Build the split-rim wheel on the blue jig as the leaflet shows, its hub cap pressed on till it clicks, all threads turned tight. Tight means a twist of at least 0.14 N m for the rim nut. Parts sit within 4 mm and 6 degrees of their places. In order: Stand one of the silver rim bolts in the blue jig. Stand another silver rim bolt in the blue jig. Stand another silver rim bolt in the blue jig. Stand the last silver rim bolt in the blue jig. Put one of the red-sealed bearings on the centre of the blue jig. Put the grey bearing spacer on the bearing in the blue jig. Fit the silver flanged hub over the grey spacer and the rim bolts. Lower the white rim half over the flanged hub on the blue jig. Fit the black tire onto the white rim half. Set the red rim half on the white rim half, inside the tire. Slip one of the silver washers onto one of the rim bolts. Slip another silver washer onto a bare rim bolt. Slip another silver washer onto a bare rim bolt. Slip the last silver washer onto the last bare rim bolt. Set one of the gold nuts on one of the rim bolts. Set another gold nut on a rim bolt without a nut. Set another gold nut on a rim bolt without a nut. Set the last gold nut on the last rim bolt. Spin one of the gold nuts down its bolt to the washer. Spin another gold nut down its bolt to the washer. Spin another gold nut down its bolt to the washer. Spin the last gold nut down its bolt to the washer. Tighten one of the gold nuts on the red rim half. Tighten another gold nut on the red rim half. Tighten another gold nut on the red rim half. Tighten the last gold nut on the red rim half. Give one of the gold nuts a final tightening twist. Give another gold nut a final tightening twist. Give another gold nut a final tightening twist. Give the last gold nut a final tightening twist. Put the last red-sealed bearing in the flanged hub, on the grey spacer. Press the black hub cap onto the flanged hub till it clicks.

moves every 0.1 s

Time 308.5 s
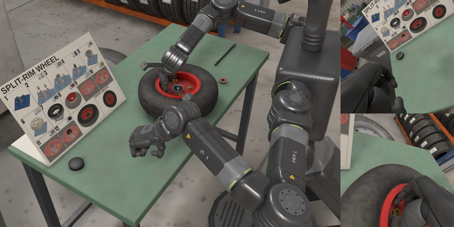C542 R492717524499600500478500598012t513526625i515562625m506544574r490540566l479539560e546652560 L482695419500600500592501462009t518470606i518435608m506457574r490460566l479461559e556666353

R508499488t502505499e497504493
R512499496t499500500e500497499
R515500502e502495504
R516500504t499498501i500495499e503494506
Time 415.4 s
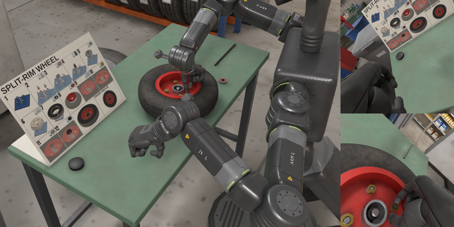C542 R517717528500600500546500589010t515529624i515564625m507543574r490540564l478540559e549644563 L482696419500600500592500462009t518470606i518435608m506457574r490460566l478461559e556667353

Ri498507501r500500502l501500501
R504497503500500500500
R503492503500499500500i498508501l500499501e503489498
R503490503500496500500e504483495
R503493502499490501500e505483497
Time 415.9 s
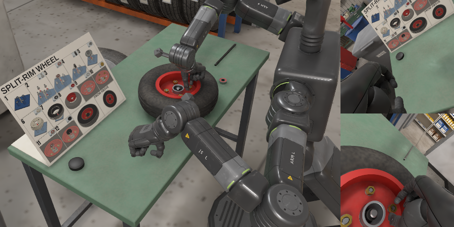C542 R517715528501600500544500590010t515529624i515565625m507543574r490540566l478539560e550640562 L482695419500600500592500461009t518470606i518435608m506457574r490460566l478461559e556667353

R502497502499485501500i498507500
R501498503500483501500l501500500
R501499502500482500500
R501499502500482500500
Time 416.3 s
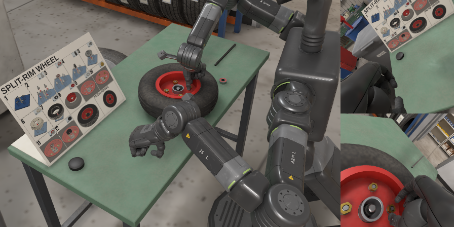C542 R517715528500600500522500598012t515529624i514569625m507543574r490540566l479539560e551637563 L482695419500600500592500462009t518470606i518435608m506457574r490460566l478461559e556667353

R501498502500482500500
R501498501500482501500i499501500
R500498501500481501500i500495500
R500499501500482501500i501493500
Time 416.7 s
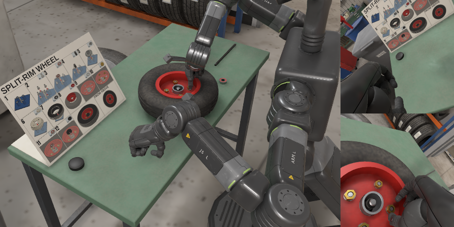C542 R517715529500600500495500600013t515529624i514571626m507543574r490540566l479539560e553635566 L482695419500600500592500462009t518470606i518435608m506457574r490460566l478461559e556667353

R501499501500482500500
R501499500500482500500
R500498501500482500500e505501511
R500498501500482500500
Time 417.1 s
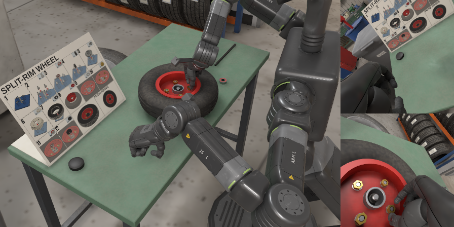C542 R517714528500600500472500596010t515529624i515565626m507543574r490540566l479539560e555634570 L482695419500600500592500462009t518470606i518435608m506457574r490460566l478461559e556667353

R501499501500482500500
R501499501500482501500
R501499501500482501500
R501498501500482500500
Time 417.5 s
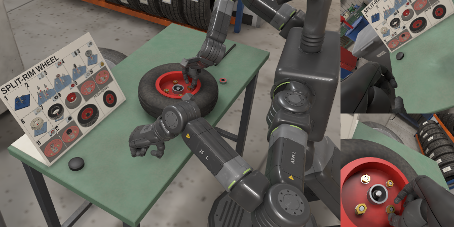C542 R517714529500600500448500586010t515529624i515565626m507543574r490540566l479539560e558634574 L482695419500600500592500462009t518470606i518435608m506457574r490460566l478461559e556667353

R500498501500484500500
R500499501499488500500
R501500501499492500500
hold
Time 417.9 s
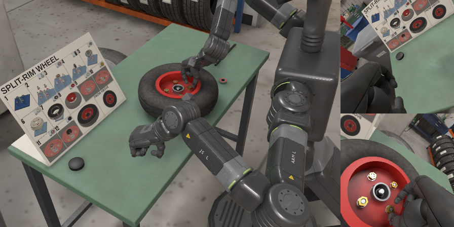C542 R517714529500600500431501572010t515529624i515565626m507543574r490540566l479539560e561634578 L482695419500600500592500462009t518470606i518435608m506457574r490460566l478461559e556667353

R501499501500499501500
hold
R500499500500500500500
hold
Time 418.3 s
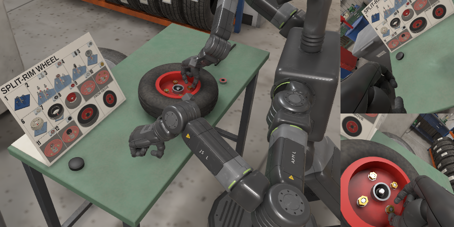C542 R517714529500600500430500571010t515529624i515565626m507543574r490540566l479539560e561634578 L482695419500600500592500462009t518470606i518435608m506457574r490460566l478461559e556667353

hold
R501500501
hold
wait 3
R501503501500501500500
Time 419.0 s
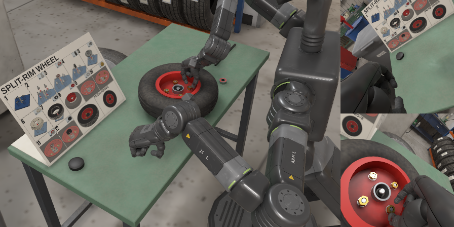C542 R517714529500600500430500572010t515529624i515565626m507543574r490540566l479539560e561634578 L482695419500600500592500462009t518470606i518435608m506457574r490460566l478461559e556667353

R501507501500502500500
R500509501500502500500
R500507501
R501504501t500498501
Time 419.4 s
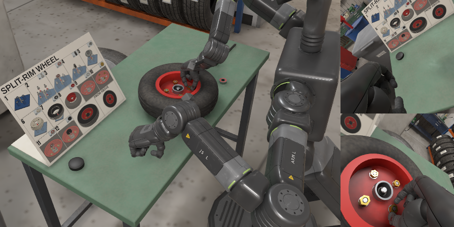C542 R517717529500600500432500573009t515530624i515565626m507543574r490540566l479539560e560636578 L482695419500600500592500462009t518470606i518435608m506457574r490460566l478461559e556667353

hold
hold
Rt499502500i500497500
Rt499506500i500495500
Ri501494500
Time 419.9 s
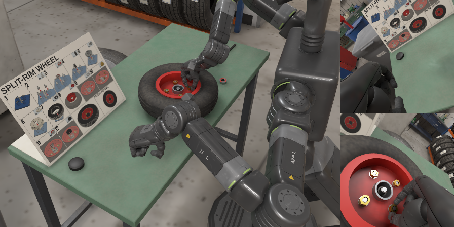C542 R517717529500600500432500573007t515531625i515563626m507543574r490540566l479539560e560636578 L482695419500600500592500462009t518470606i518435608m506457574r490460566l478461559e556667353

R501501500t500501500i501494500
Rt500503499i500497499
Rt502518494i503484494m499500499r500500499l500500499
Rt504533486i506470485m500500497r500500497l500500497
Rt505542478i508462477l501500497
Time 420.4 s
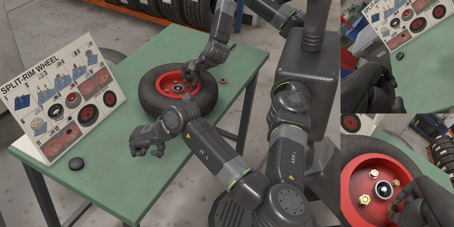C542 R517717529500600500432500573003t515533624i516559625m506543573r490540565l479539559e559636578 L482695419500600500592500462009t518470606i518435608m506457574r490460566l478461559e556667353

Rm500500497r500500497
Rm500500497r500500497l501501497
Rm500500497
Rt506540479m500500497r500500497l500500498
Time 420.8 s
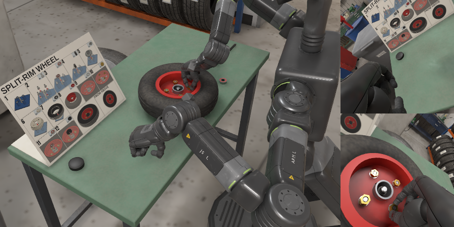C542 R517717529500600500432500573002t515534624i516559625m507544568r490540560l479540555e559636577 L482695419500600500592501462009t518470606i518435608m506457574r490460566l478461559e556667353

Rm500500497r500501497l500500498
hold
R500500501500503500500m500500497r500501498l500501498
R501500501500508500500
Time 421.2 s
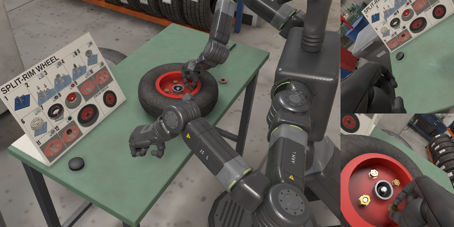C542 R517717529500600500434500575002t515534624i516559625m507544565r490541558l479540552e559636577 L482695419500600500592501462009t518470606i518435608m506457574r490460566l478461559e556667353

R501500501500512500500
R501500501499514500500i508463478m500501498r499501499l500501499
R501500501500514500500
R501500501500514500500
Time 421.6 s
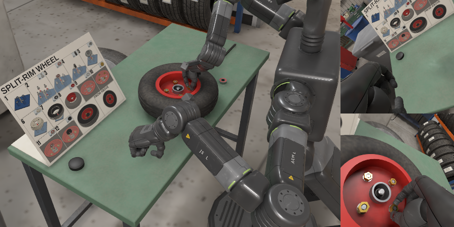C542 R517717528499600500448500585002t512534624i516559625m507545563r490542557l478541551e557637574 L482695419500600500592500462009t518470606i518435608m506457574r490460566l478461559e556667353

R502500501500514499500t510540478r500502499l500501499
R502500502500514499500
R502500502500514500500
R503500501500514500500
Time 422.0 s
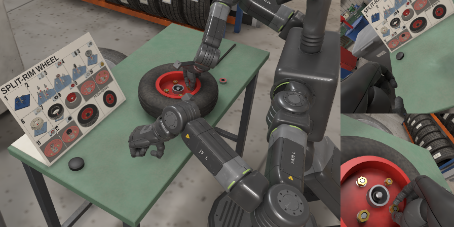C542 R517717528499600500468500595002t509535624i517558625m507545563r490543556l478542551e554638571 L482696419500600500592500462009t518470606i518435608m506457574r490460566l478461559e556667353

R503500501500514499500t514540479
R503500501500514499500
R504500501500515499500t517540478i507464479
R504500501500515500500e496500491
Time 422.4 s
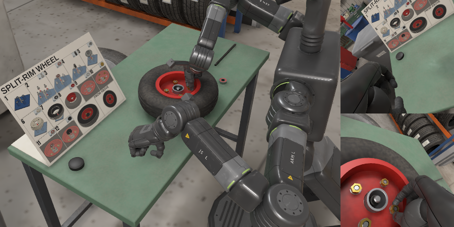C542 R517717529499600500488500599001t506535623i517558625m507545563r490543556l478542551e552639568 L482696419500600500592500462009t518470606i518435608m506457574r490460566l478461559e556667353

R504500501499514500500e497501494
R504500500499514499500t520540478
R505500500500512499500
R505500500500509499500t523540478i506466480
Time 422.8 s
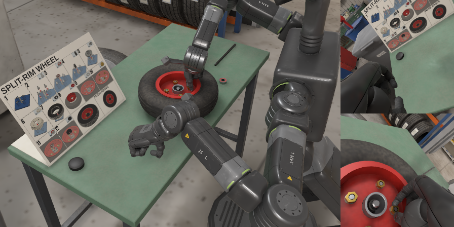C542 R516718529499600500504500600000t505535623i518556624m507545563r490543556l478542551e551640566 L482696419500600500592500462009t518470606i518435608m506457574r490460566l478461559e556668353

R502499500500499500500
Rt525541477
hold
hold
hold
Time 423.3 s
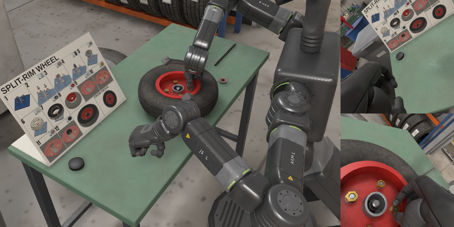C542 R516718529499600500503500600001t505535623i518557625m507545563r490543556l478542551e551640566 L482695419500600500592500462009t518470606i518435608m506457574r490460566l478461559e556668353

R504499500499505499500
R506499500499508499500
R506499499499506499500
hold
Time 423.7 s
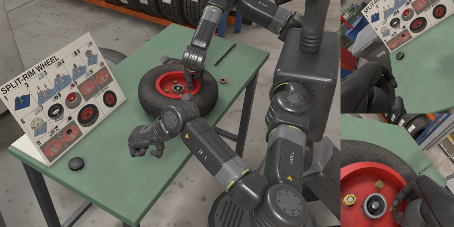C542 R517717529499600500510500600001t505535623i518557625m507545563r490543556l478542551e551640566 L482696419500600500592500462009t518470606i518435608m506457574r490460566l478461559e556668353

R506499499500501499500
hold
hold
R505497499t514523492i501482492
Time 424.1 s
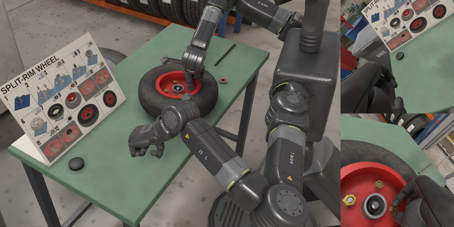C542 R517717529499600500510500599001t505535623i518557625m507545563r490543556l478542551e551640566 L482696419500600500592500462009t518470606i518435608m506457574r490460566l478461559e556668353

R505496499t499500500i500499500
R505493499t499499500i501500500
R505491499t499501499
R502490500t500499500i501498499
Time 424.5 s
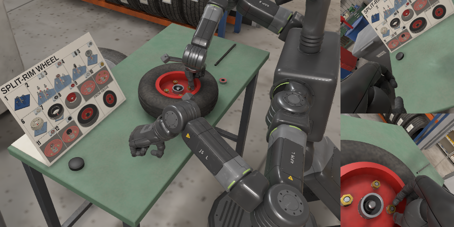C542 R518716529500600500511500599003t505534623i517560626m507545563r490543556l478542551e551640566 L482695419500600500592500461009t518470606i518435608m506457574r490460566l478461559e556668353

R500492501t500498500i501500500
R499494501t504493501i499507500m500499505r500498504l501498503
Rt507494501i498506500m500499506r500499503l500499503
Rt507496501m500500507r500498507l501498506
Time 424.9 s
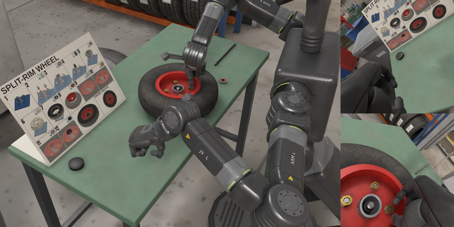C542 R518713528500600500511500599010t509529624i517563625m507544567r490542558l478541553e552638566 L482696419500600500592500462009t518470606i518435608m506457574r490460566l478461559e556668353

Rt505499500i498502500m500500506r500499504l500499504
Rt503500500m500500502r500500504
Rm499500502r500500502l500500502
Rm499500502r500500502
Rr500500502
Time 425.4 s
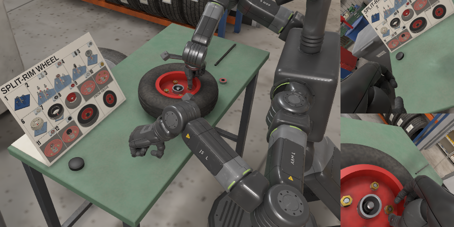C542 R518713528500600500511500599012t514528624i515565625m506544573r490541564l478540558e552638566 L482695419500600500592500462009t518470606i518435608m506457574r490460566l478461559e556668353

Rm500500502r500500502l501500501
Rr500499501
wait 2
R500501501500497501500
R499503501500494501500
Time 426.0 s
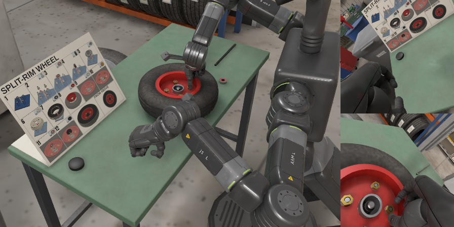C542 R518714528500600500509500600012t514528624i515565625m506543574r490540566l479540559e552638566 L482695419500600500592500462009t518470606i518435608m506457574r490460566l478461559e556668353

R499503501500489500500
R500501501500485500500
R501499501500483500500
R501498501500482500500
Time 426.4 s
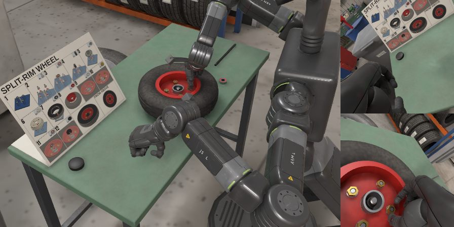C542 R517714529500600500486500599012t514528624i515565625m506543574r490540566l479540559e553638568 L482695419500600500592500462009t518470606i518435608m506457574r490460566l478461559e556668353

R501498501500482501500
R500498501500482501500
R500498501500483500500
R500499501500483500500
